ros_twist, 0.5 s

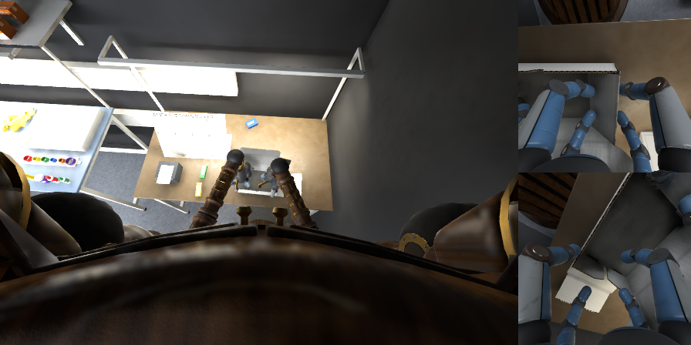R 431 -84 77, 8 -3 -100, 96 -25 8, 107, tips 0 -71 179, 53 0 179, -1 56 176, -52 0 179. L 453 113 60, 0 -2 -100, -65 76 -1, 61, tips 0 43 177, 38 0 176, 0 -38 177, -42 1 177. Base. Head 2 69. Camera 87 3 1111, 36 1 -93, 3 -100 0

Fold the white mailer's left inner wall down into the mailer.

right_twist: {linear: {x: 0.000, y: -0.001, z: 0.000}, angular: {x: 0.00, y: 0.00, z: 0.00}}
right_gripper: {position: 0.105}
right_thumb: {thumb_x: 0.000, thumb_y: 0.000, thumb_z: 0.000}
right_index: {index_x: 0.000, index_y: 0.000, index_z: 0.000}
right_middle: {middle_x: 0.000, middle_y: -0.002, middle_z: -0.001}
right_ring: {ring_x: 0.003, ring_y: 0.000, ring_z: 0.000}
left_twist: {linear: {x: 0.006, y: 0.009, z: -0.012}, angular: {x: 0.01, y: -0.01, z: 0.00}}
left_gripper: {position: 0.034}
left_thumb: {thumb_x: 0.000, thumb_y: -0.018, thumb_z: -0.004}
left_index: {index_x: -0.022, index_y: 0.002, index_z: -0.007}
left_middle: {middle_x: 0.000, middle_y: 0.024, middle_z: -0.008}
left_ring: {ring_x: 0.020, ring_y: 0.001, ring_z: -0.006}
cmd_vel: {linear: {x: 0.000, y: 0.000}, angular: {z: 0.000}}
head: {pan: 0.00, tilt: 0.00}
